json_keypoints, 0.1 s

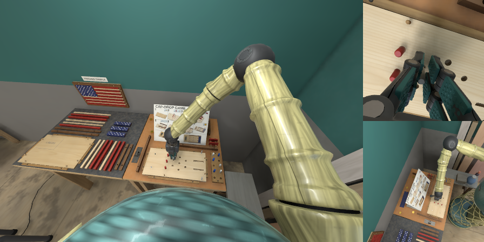R 531 134 912, 0 0 -100, 5 -100 0, 10. Base. Camera 130 12 1685, 69 11 -72, 16 -99 0
{"arm": {"points": [531.1, 134.2, 1031.8, 529.8, 149.7, 911.9, 531.3, 119.2, 911.8]}, "base": [0.0, 0.0, 0.000]}

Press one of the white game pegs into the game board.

{"arm": {"points": [530.2, 133.9, 1031.5, 529.3, 144.2, 911.6, 530.3, 124.2, 911.5]}, "base": [0.2, 0.0, 0.000]}
